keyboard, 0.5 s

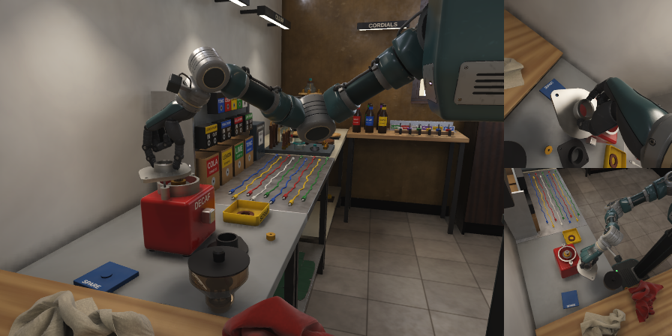R -192 179 763, -1 100 0, -94 -1 33, 25, tips 16 19 124, 16 73 125, 6 45 63, -10 42 56, -22 42 51. Base. Camera 1167, 0 25 97, 100 1 0

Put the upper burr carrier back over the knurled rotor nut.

> a7 r11 w99 x15
